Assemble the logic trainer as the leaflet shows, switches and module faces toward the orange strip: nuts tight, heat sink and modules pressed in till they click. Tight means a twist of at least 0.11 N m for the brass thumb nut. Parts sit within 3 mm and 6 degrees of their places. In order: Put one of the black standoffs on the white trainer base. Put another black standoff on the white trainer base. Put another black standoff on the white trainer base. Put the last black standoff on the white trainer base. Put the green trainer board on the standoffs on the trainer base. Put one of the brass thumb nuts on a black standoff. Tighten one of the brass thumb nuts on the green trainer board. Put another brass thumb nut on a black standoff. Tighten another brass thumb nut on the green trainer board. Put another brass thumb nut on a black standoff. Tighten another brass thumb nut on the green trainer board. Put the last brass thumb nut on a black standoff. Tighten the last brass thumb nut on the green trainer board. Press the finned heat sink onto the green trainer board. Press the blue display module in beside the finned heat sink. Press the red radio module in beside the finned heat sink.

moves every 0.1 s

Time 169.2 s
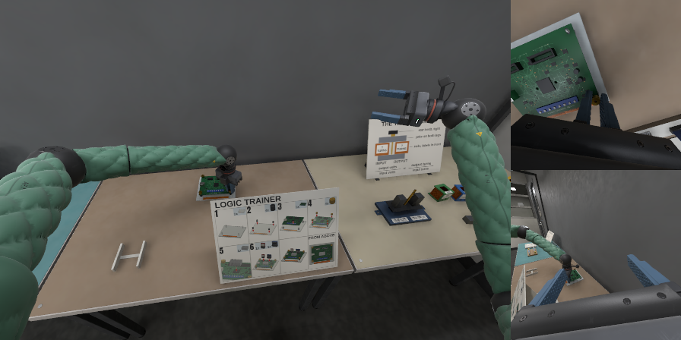C542 R597575411413507549546477585110e654641279 L471687416500600500583500445015e372589346

L500499498500554500500e508493507
L499499498500556500500
L499499498500556500500
L499498498501554500500
L499498498501543500500
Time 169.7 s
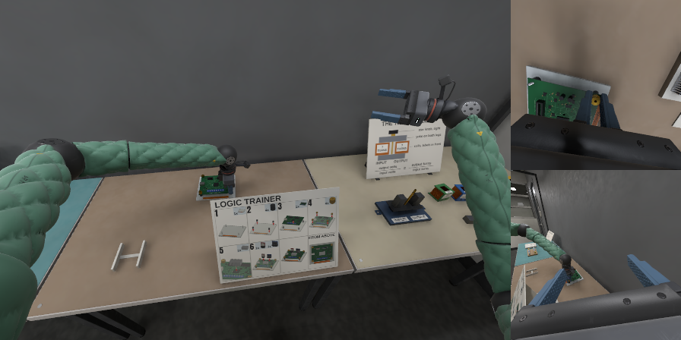C542 R597574411413507549546477585110e654641279 L471686415500600500502500400015e373585348

L499498498500530500500
L499498499500517500500
hold
hold
hold
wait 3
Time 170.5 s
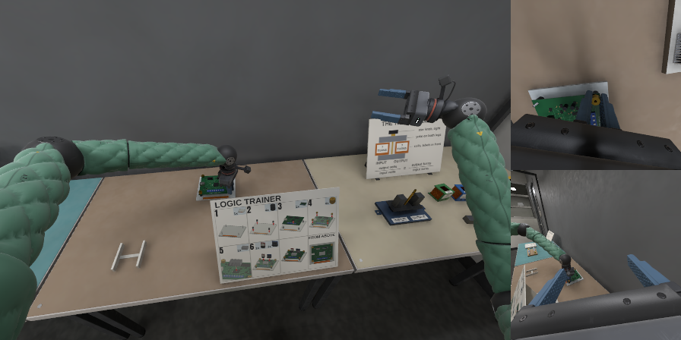C542 R597574411413507549546477585110e654641279 L471686415500600500474500403015e373584348

L500497500
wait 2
L499498499
L499498499500501500500
L499498498500506500500
L499498498500511500500
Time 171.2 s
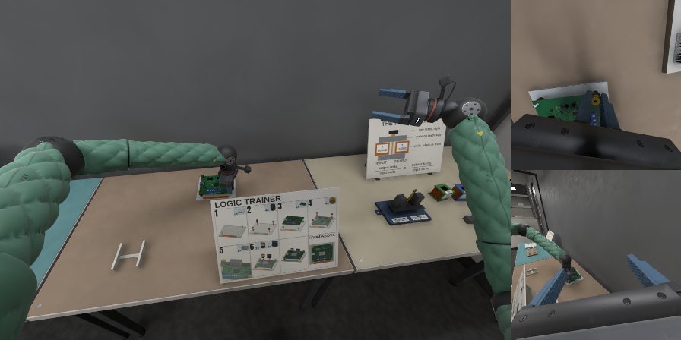C542 R597574411413507549546477585110e654641279 L471686415500600500471500404015e373584348

L499498499500509500500
hold
hold
hold
L499498499500500500510
L499498499500500500507
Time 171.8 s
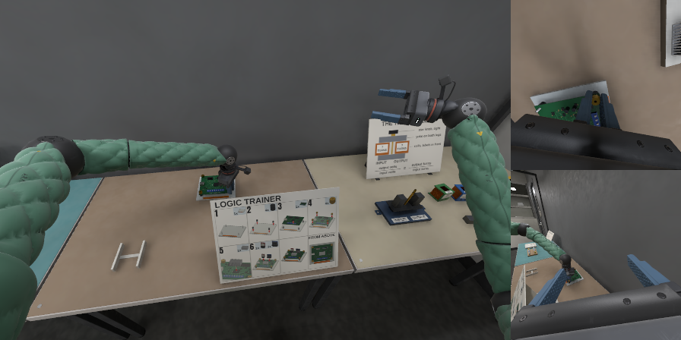C542 R597574411413507549546477585110e654641279 L471686415500600500464500407018e373583349

hold
hold
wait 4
L499499498
hold
hold
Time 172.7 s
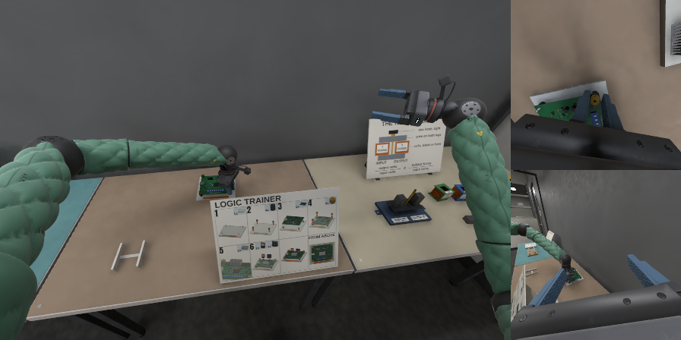C542 R597574411413507549546477585110e654641279 L471686415500600500464500407022e373583349

hold
L499491499e506497504
L502483499500498500500
L514477496500492499500
L529479490500486499500
L544485487500482500500
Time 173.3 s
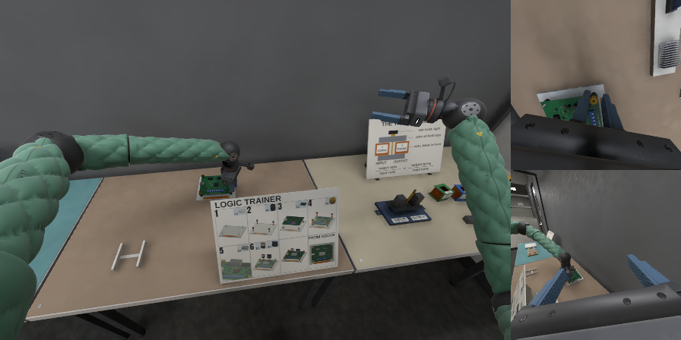C542 R597574411413507549546477585110e654641279 L477679413501600500474500404022e375581350

L552493485500480501516
L555499484500480500500
L554500484500480500500e543511516
L555500484500480499500
L554499484500480500500
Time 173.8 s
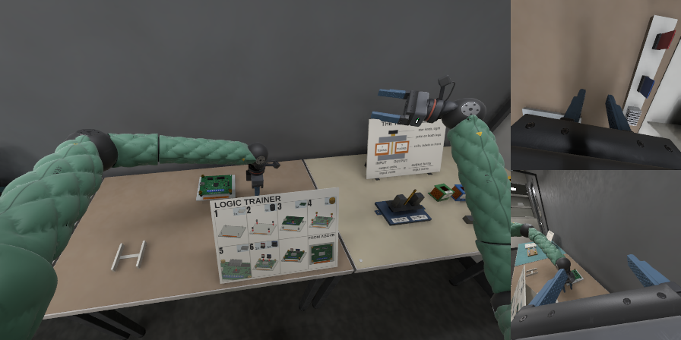C542 R596575411413507549546477585110e654641279 L504678406500600500509500400038e393584358

L553499484500480500500
L555498483501480500500
L554499484501480499500
L554500484500480499500
L553503485500480500500
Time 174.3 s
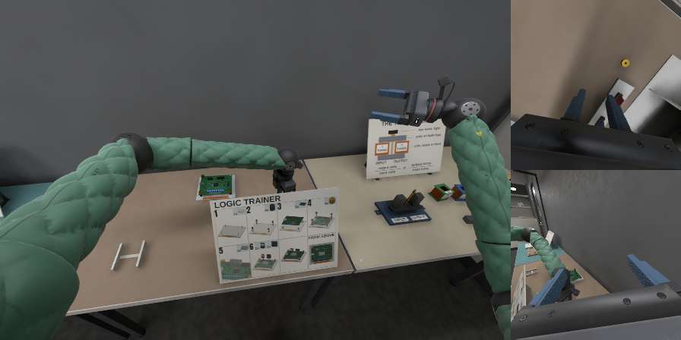C542 R596574411413507549546477585110e653641279 L532679398500600500543500410038e414590362

L550506485500480500500
L536513489500484500500e541515500
L519517493500489500500
L507513497501493499500
L501507498
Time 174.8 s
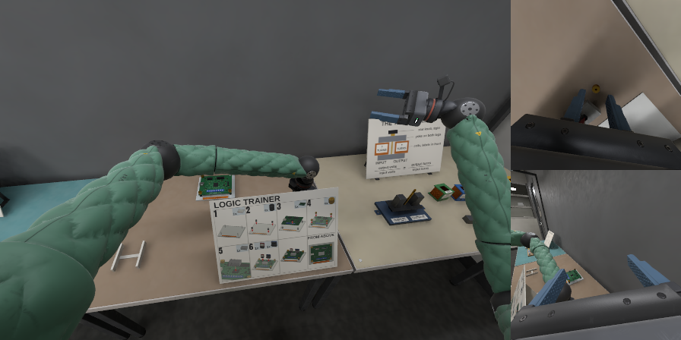C542 R595575411413507549546477585110e653641279 L548685394500600500564500424038e429596363

L499502500
L499500499500500500500
hold
hold
hold
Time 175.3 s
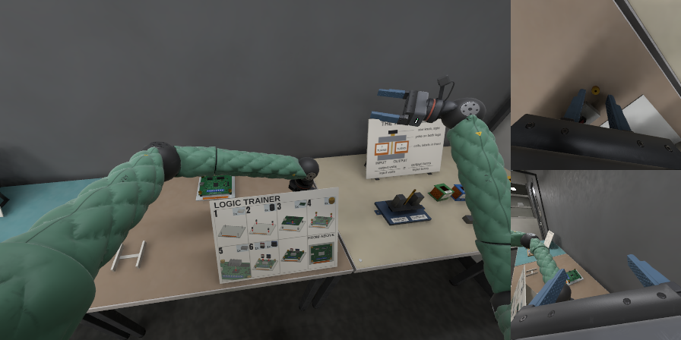C542 R596575411413507549546477585110e653641279 L548686394500600500565500424038e429597363

hold
hold
hold
L500504501
L501509502
L501512501
